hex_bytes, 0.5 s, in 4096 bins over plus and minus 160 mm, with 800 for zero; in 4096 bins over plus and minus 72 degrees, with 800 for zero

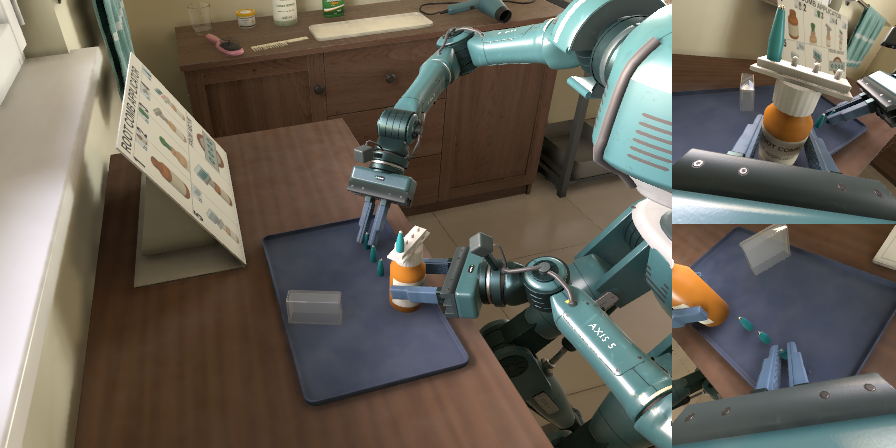R 31 613 782, -30 74 -60, -90 0 45, 11. L 82 586 641, -90 25 36, 37 0 93, 52. Base. Camera 637, -3 59 80, 100 4 0

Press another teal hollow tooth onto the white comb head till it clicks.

9EF75F6BC7EC803813FFF800800800800800800925800800800
